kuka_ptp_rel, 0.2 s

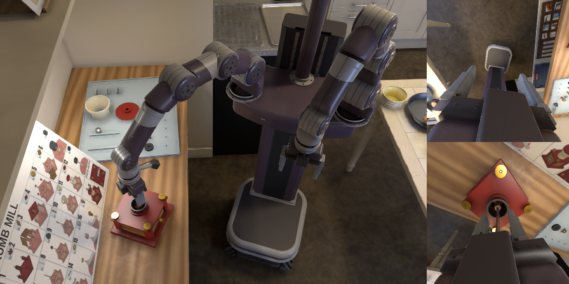R joints 30 53 21 60 0 45 2, 502 -445 170, 1 0 -100, -53 -85 0, 44. L joints -25 7 16 117 0 40 25, 346 56 336, 0 0 -100, 0 -100 0, 94. Torso joints 880. Base. Camera 1048 -1 1292, -60 -18 -78, -30 95 0

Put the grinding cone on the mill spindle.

R: PTP_REL {A1 -0.04, A2 -0.97, A3 0.00, A4 0.61, A5 0.00, A6 0.36, A7 0.04}
